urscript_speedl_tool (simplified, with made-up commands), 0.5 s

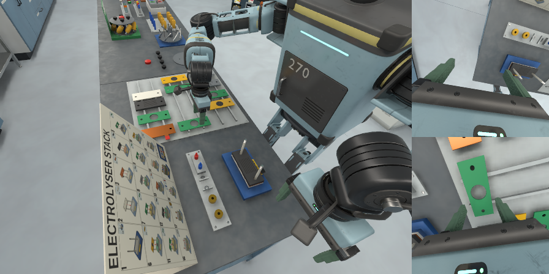R 2 567 595, -1 100 -1, -35 1 94, 65. L 211 393 112, 0 100 0, -36 0 93, 110. Base. Camera 619, 4 76 64, 100 -6 0

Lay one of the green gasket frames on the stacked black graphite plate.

right: speedl(in_tool([0.029, 0.001, 0.037, 0.00, 0.00, 0.00]), a=5)
right: rq_move(103)
left: speedl(in_tool([0.000, 0.000, 0.000, 0.00, 0.00, 0.00]), a=5)
left: rq_move(0)
set_base([0.000, 0.000, 0.000])
